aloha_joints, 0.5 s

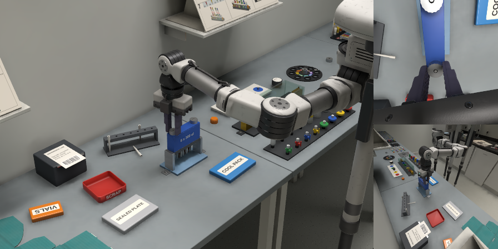R joints -90 92 82 93 -92 -98 76, 632 373 145, 0 0 -100, -98 -18 0, 23. Torso joints 672. Base. Camera -412 1424 1038, 59 -63 -51, -73 -68 0
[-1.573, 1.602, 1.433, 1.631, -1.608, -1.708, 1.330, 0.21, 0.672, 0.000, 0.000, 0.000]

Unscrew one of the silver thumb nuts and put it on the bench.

[-1.575, 1.619, 1.447, 1.636, -1.624, -1.689, 0.116, 0.13, 0.672, 0.000, 0.000, 0.000]
